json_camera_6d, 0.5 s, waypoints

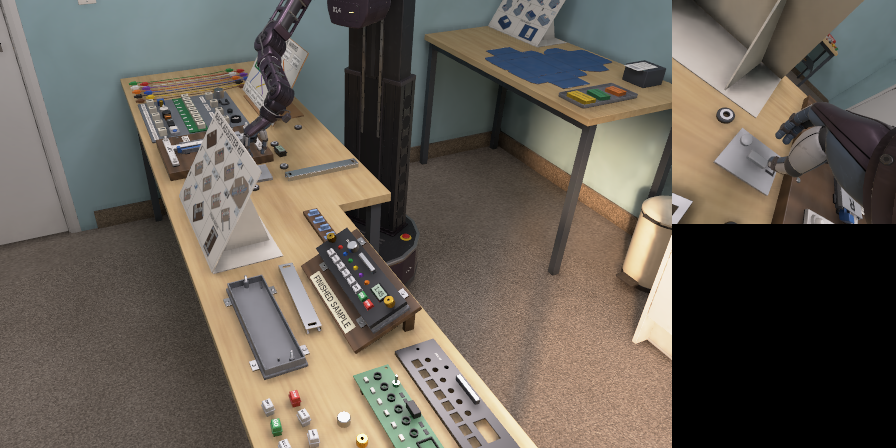R -255 -231 1913, 0 84 55, -94 18 -28, 26, tips 12 20 105, 20 58 106, 6 59 106, -8 34 55, -18 33 50. Base. Camera 1707, 0 -83 -55
{"arm": {"position": [-0.255, -0.231, 1.913], "rotation": [0.332, 0.517, -0.789, -0.943, 0.185, -0.276], "gripper": 0.026, "thumb": [0.012, 0.020, 0.105], "index": [0.020, 0.058, 0.106], "middle": [0.006, 0.059, 0.106], "ring": [-0.008, 0.034, 0.055], "little": [-0.018, 0.033, 0.050]}, "base": [0.000, 0.000, 0.000]}

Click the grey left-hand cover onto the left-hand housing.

{"arm": {"position": [-0.252, -0.182, 1.946], "rotation": [0.332, 0.522, -0.786, -0.943, 0.180, -0.279], "gripper": 0.026, "thumb": [0.012, 0.020, 0.105], "index": [0.020, 0.058, 0.106], "middle": [0.006, 0.059, 0.106], "ring": [-0.008, 0.034, 0.055], "little": [-0.018, 0.033, 0.050]}, "base": [0.000, 0.000, 0.000]}
